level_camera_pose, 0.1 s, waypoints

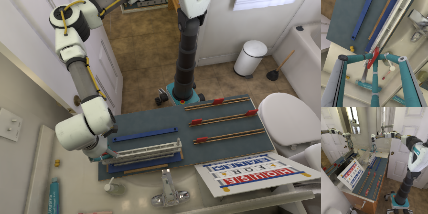R -242 702 162, -1 100 3, 15 3 -99, 3, tips 0 -10 198, 4 5 197, -4 5 197. Base. Camera 945, -4 88 47, 100 5 0
R439676291499600503515503401003t500500500i500500500m500500500 B500500500

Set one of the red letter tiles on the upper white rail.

R439675290499600503515503401001t500499500i501500501m499500501 B500501500
